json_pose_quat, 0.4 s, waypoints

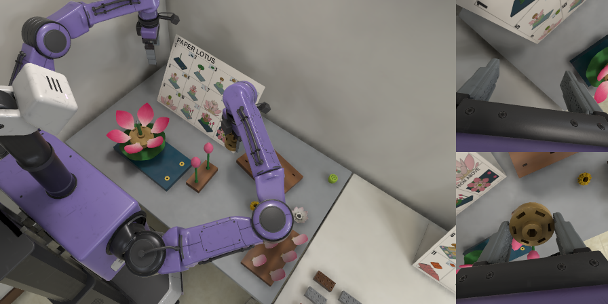R 501 -183 237, 2 0 -100, -39 -92 0, 63. L 620 276 258, -1 0 -100, -80 -59 0, 94. Base. Camera -4 -458 1085, 46 26 -85, 59 -80 7
{"right": {"position": [0.501, -0.183, 0.237], "rotation": [0.000, -0.980, 0.197, -0.008], "gripper": 0.063}, "left": {"position": [0.620, 0.276, 0.258], "rotation": [0.001, 0.893, -0.451, -0.002], "gripper": 0.094}, "base": [0.000, 0.000, 0.000]}

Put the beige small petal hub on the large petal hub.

{"right": {"position": [0.435, -0.015, 0.271], "rotation": [0.003, -0.978, 0.210, -0.003], "gripper": 0.058}}
